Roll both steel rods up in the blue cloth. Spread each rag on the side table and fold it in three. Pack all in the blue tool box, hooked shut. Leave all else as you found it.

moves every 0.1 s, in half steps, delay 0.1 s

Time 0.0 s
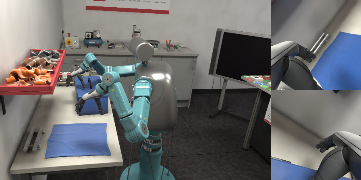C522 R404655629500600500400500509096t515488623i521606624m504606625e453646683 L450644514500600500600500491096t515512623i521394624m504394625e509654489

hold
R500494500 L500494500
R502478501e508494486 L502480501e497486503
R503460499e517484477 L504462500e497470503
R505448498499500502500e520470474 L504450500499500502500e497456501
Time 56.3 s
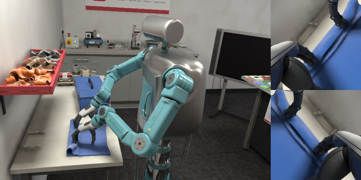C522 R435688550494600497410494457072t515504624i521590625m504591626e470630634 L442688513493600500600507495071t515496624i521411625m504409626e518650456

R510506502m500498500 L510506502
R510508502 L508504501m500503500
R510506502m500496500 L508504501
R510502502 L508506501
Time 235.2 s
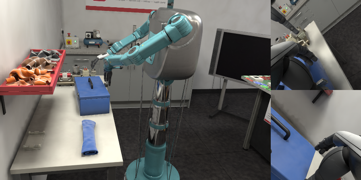C522 R433641696476597490410474465090t515494625i521599626m504599626e514574757 L455657665500600500533500406080t515501625i521405625m504406625e505586590

R510500478 L510500478 B503488500
R511498474 L513500475 B503486500
R512500473 L512500473 B503485500
R512502473 L512500473 B503485501
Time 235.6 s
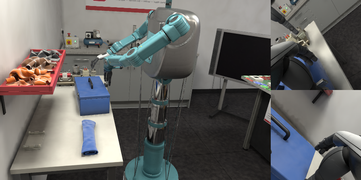C522 R433641696476597490410474465090t515494625i521599626m504599626e513577761 L455658665500600500533500406080t515501625i521405625m504406625e503588588

R513500471 L513500471 B503485501
R514500469 L514502469 B503485500
R516500470 L514502469 B503484500
R516500470 L516500470 B503484500
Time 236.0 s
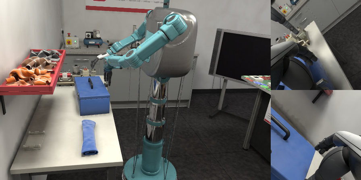C522 R433641696476597490410474465090t515494625i521599626m504599626e510581765 L455658665500600500533500406080t515501625i521405625m504406625e501589586

R513500471 L515500472 B503484500
R513500471 L513500471e505500465 B503485500
R513500471 L513500471e504498467 B503485500
R512500473 L512500473 B503486500
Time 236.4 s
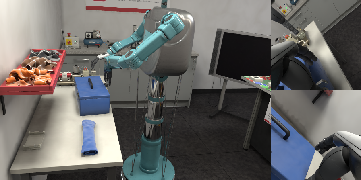C522 R433641697476597490410474465090t515494625i521599626m504599626e508585768 L455658665500600500534500406080t515501625i521405625m504406625e500590585

R511500474 L510500476 B503486500
R510500476 L510500476 B503487500
R509500480 L510500478 B503489500
R508500482 L509500480 B502491500
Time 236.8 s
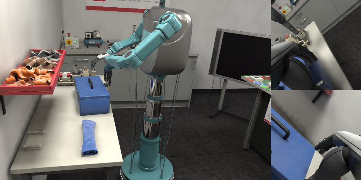C522 R433641697476597490410474465090t515494625i521599626m504599626e506588771 L455658666500600500533500406080t515501625i521405625m504406625e499590585

R507500484 L507500484 B501492500
R508500486 L506500485 B501493500
R507500490 L506500492 B501494500
R503500493 L503500493 B501496500
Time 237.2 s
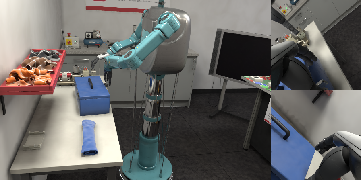C522 R433641697476597490410474465090t515494625i521599626m504599626e504591772 L455658666500600500533500406080t515501625i521405625m504406625e499591584

R501500494 B501497501
hold
hold
L500500500
